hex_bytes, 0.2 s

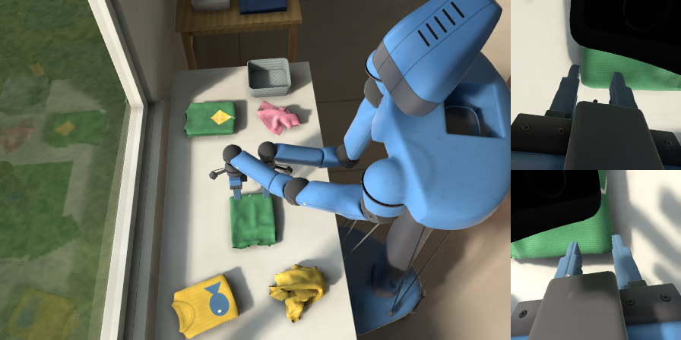R -33 1612 997, -6 98 -17, -6 17 98, 40. L -150 1611 990, 1 99 -15, 5 -15 -99, 40. Base. Camera 1676, -4 83 56, 100 5 0

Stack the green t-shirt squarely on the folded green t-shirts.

7F781F89E80080080091E8007E38AA80080080091C800800800
